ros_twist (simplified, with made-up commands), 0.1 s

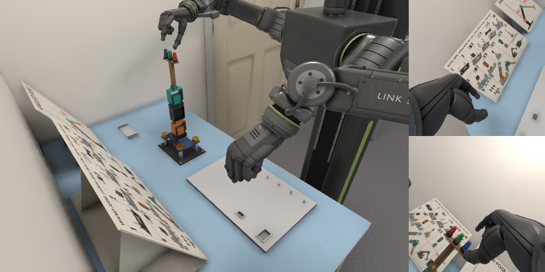R 520 -103 366, 46 40 -79, 62 49 61, 29, tips 13 11 105, 12 68 106, 6 37 62, -8 34 55, -18 33 50. L 473 337 214, 0 0 -100, -100 0 0, 14, tips 13 -21 105, 13 -58 105, 6 -36 62, -8 -34 56, -18 -33 50. Base. Camera 634 656 557, -21 -79 -57, -96 29 -4

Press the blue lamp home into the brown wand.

right_twist: {linear: {x: -0.020, y: -0.002, z: -0.019}, angular: {x: 0.42, y: -0.56, z: -0.27}}
right_gripper: {position: 0.029}
right_thumb: {thumb_x: 0.000, thumb_y: 0.000, thumb_z: 0.000}
right_index: {index_x: 0.000, index_y: 0.000, index_z: 0.000}
right_middle: {middle_x: 0.000, middle_y: 0.000, middle_z: 0.000}
right_ring: {ring_x: 0.000, ring_y: 0.000, ring_z: 0.000}
right_little: {little_x: 0.000, little_y: 0.000, little_z: 0.000}
left_twist: {linear: {x: 0.000, y: 0.000, z: 0.000}, angular: {x: 0.00, y: 0.00, z: 0.00}}
left_gripper: {position: 0.014}
left_thumb: {thumb_x: 0.000, thumb_y: 0.000, thumb_z: 0.000}
left_index: {index_x: 0.000, index_y: 0.000, index_z: 0.000}
left_middle: {middle_x: 0.000, middle_y: 0.000, middle_z: 0.000}
left_ring: {ring_x: 0.000, ring_y: 0.000, ring_z: 0.000}
left_little: {little_x: 0.000, little_y: 0.000, little_z: 0.000}
cmd_vel: {linear: {x: 0.000, y: 0.000}, angular: {z: 0.00}}
